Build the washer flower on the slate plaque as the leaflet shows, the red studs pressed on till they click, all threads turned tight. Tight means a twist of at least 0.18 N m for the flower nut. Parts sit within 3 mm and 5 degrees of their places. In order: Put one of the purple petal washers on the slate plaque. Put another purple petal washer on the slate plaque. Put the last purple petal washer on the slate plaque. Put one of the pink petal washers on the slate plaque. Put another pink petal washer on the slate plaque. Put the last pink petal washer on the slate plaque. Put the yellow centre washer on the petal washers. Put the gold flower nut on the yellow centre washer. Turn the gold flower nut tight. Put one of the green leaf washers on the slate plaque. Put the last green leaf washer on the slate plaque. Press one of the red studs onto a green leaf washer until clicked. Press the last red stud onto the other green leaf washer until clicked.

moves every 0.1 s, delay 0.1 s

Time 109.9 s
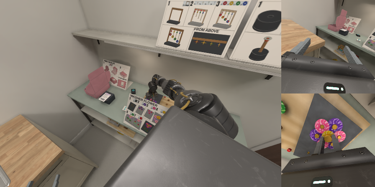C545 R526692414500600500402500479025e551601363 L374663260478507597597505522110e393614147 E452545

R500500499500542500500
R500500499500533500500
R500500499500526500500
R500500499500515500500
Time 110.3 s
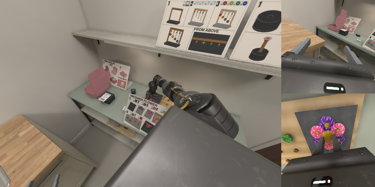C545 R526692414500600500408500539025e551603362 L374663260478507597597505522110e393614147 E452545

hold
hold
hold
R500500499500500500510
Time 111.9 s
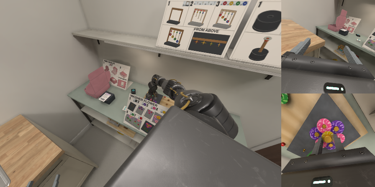C545 R526692414500600500418500443035e551600364 L374663260478507597597505522110e393614147 E452545

R500499500500439500500
R501500500500439500500
R500500500500440500500
R500500500500439500500
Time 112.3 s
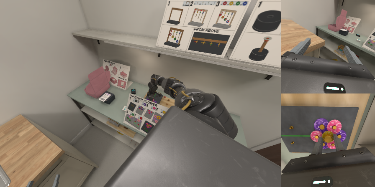C545 R527692414500600500487500401035e551597365 L374663260478507597597505522110e393614147 E452545

R500499500500439500500
R500499500500439500500
R500500500500439500500
R500500500500439500500
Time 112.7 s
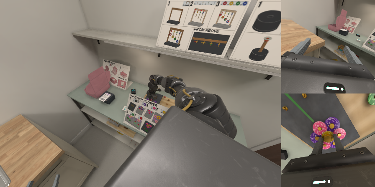C545 R526692414500600500565500424035e551594367 L374663260478507597597505522110e393614147 E452545

R500500500500440500500
R500500500500439500500
R500500500500439500500
R500499500500440500500
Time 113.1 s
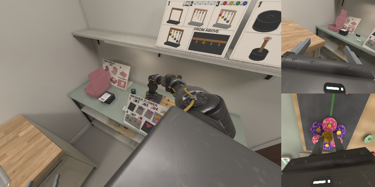C545 R526692414500600500600500508035e551591369 L374663260478507597597505522110e393614147 E452545

R500499500500440500500
R500500500500446500500
R500500500500457500500
R500500500500470500500
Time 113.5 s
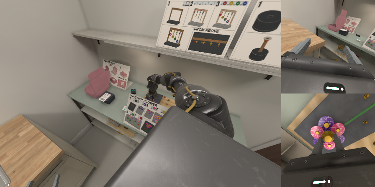C545 R526692414500600500574500568035e550588370 L374663260478507597597505522110e393614147 E452545

R500500500500477500500
R500500500500485500500
hold
hold
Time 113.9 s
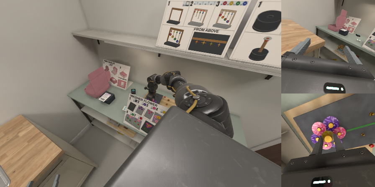C545 R526692414500600500551500586035e550587370 L374663260478507597597505522110e393614147 E452545

R500500500500500500500
hold
hold
R500499500500500500465
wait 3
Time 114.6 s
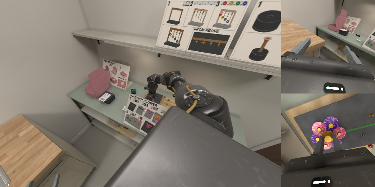C545 R526692414500600500551500586025e550587370 L374663260478507597597505522110e393614147 E452545

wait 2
R500500500500502500500
R500500500500513500500
R500500500500526500500
R500500500500542500500
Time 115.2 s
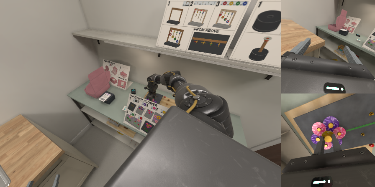C545 R526692414500600500556500583025e550587370 L374663260478507597597505522110e393614147 E452545

R500500500500553500500
R500500500500559500500
R500500500500561500500
R500500500500561500500
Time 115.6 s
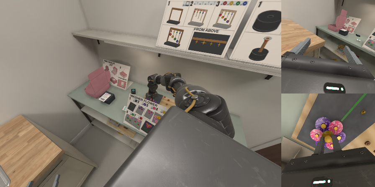C545 R526692414500600500595500530025e550590369 L374663260478507597597505522110e393614147 E452545

R500500500500561500500
R500500500501561500500
R500500500501561500500
R500500500500561500500
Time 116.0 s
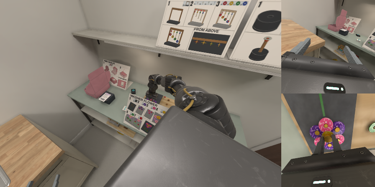C545 R526692414500600500587500450025e551593368 L374663260478507597597505522110e393614147 E452545

R500501499500561500500
R500501499500561500500
R500501499500561500500
R500501499500561500500
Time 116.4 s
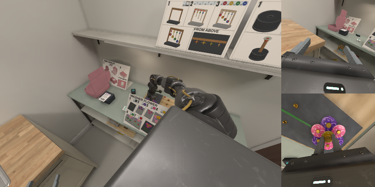C545 R526692414500600500521500402025e551596366 L374663260478507597597505522110e393614147 E452545

R500501499500561500500
R500501499500561500500
R500501499500561500500
R500501499500561500500
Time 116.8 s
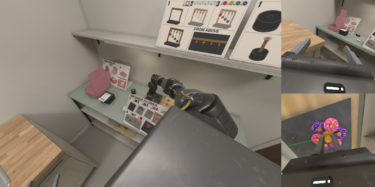C545 R526692414500600500442500419025e551598364 L374663260478507597597505522110e393614147 E452545

R500501499501561500500
R500501499501561500500
R500501499500559500500
R500501499500551500500
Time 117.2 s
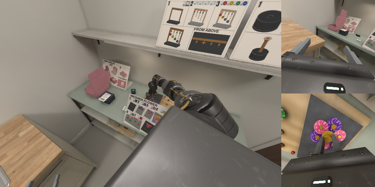C545 R526692414500600500401500489025e551602363 L374663260478507597597505522110e393614147 E452545

R500501499500541500500
R500501499500532500500
R500501499500525500500
R500501499500514500500
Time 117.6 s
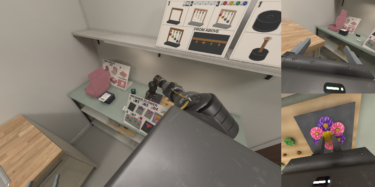C545 R526692414500600500412500548025e551604361 L374663260478507597597505522110e393614147 E452545

R500501499500505500500
hold
hold
R500501499500500500510
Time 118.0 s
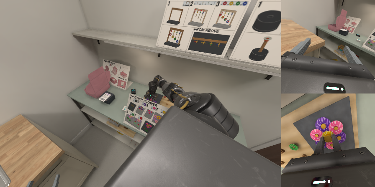C545 R526692414500600500419500559025e551604361 L374663260478507597597505522110e393614147 E452545

hold
hold
hold
R500499500500493500500
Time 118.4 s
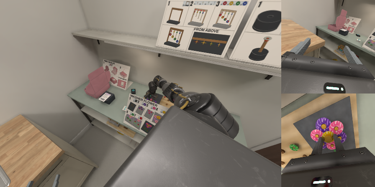C545 R526692414500600500419500559035e551604361 L374663260478507597597505522110e392614147 E452545

R500499500500481500500
R500499501500465500500
R500500501500451500500
R500500500500443500500
